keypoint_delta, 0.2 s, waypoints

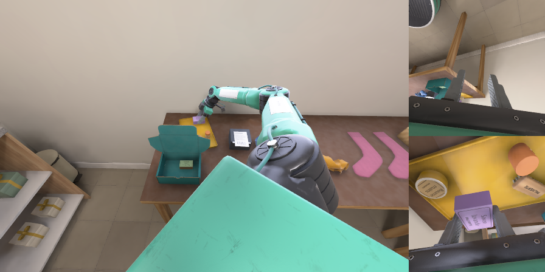R -34 653 768, -50 86 -7, 14 0 -99, 50. L -692 510 46, 34 82 46, -80 0 61, 40. Base. Head -52 46. Camera 739, 0 73 69, 100 0 0

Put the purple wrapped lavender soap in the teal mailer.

R500500500502499496500499505 L500500500 B500500500
